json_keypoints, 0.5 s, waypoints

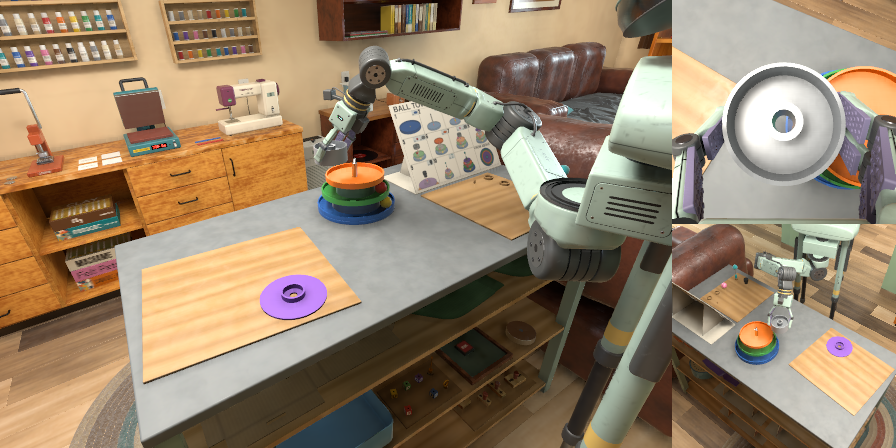R 803 -65 218, 54 4 -84, 6 -100 -1, 86. Base. Camera 203 660 521, 56 -68 -48, -79 -61 -6
{"arm": {"points": [737.9, -69.5, 319.3, 799.5, -11.9, 218.9, 805.6, -118.0, 217.9]}, "base": [0.0, 0.0, 0.000]}

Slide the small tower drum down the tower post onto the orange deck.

{"arm": {"points": [748.7, -175.1, 318.0, 814.9, -129.2, 216.7, 811.2, -226.1, 216.9]}, "base": [-0.1, 0.1, 0.000]}
